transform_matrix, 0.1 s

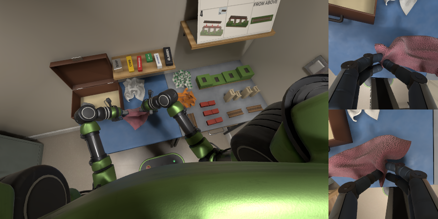R 427 0 205, 22 14 -97, -8 -98 -16, 3, tips 0 -9 141, 12 12 146, -12 11 145. L 429 155 204, 22 -15 -97, 6 -98 16, 0, tips 0 7 141, 12 -8 144, -12 -7 144. Base. Camera 90 -14 939, 40 -10 -91, -24 -97 0
right matrix: 0.972 -0.077 0.220 0.427 -0.108 -0.985 0.136 0.000 0.206 -0.156 -0.966 0.205; gripper: 0.003; thumb: 0.000 -0.009 0.141; index: 0.012 0.012 0.146; middle: -0.012 0.011 0.145
left matrix: 0.974 0.062 0.218 0.429 0.095 -0.985 -0.145 0.155 0.205 0.162 -0.965 0.204; gripper: 0.000; thumb: 0.000 0.007 0.141; index: 0.012 -0.008 0.144; middle: -0.012 -0.007 0.144
base: 0.000 0.000 0.000

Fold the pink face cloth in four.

right matrix: 0.973 -0.077 0.219 0.429 -0.108 -0.985 0.137 0.022 0.205 -0.157 -0.966 0.206; gripper: 0.000; thumb: 0.000 0.010 0.132; index: 0.012 -0.008 0.137; middle: -0.012 -0.006 0.137
left matrix: 0.974 0.063 0.216 0.431 0.095 -0.986 -0.140 0.178 0.205 0.156 -0.966 0.207; thumb: 0.000 -0.010 0.131; index: 0.012 0.007 0.137; middle: -0.012 0.007 0.137
